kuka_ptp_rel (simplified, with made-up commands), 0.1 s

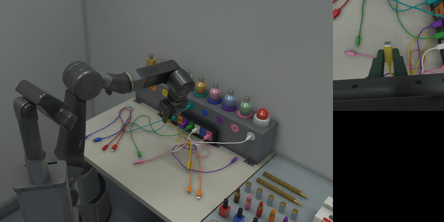R joints 65 26 67 22 87 -90, 295 -444 170, 34 15 -93, 41 -91 0, 15. Torso joints 333. Base. Camera -969 -167 1068, 81 -18 -55, -20 -98 2

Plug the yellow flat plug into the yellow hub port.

PTP_REL {A1 -1.82, A2 -0.91, A3 1.57, A4 -0.35, A5 -3.74, A6 7.56}
GRIP(0.0)
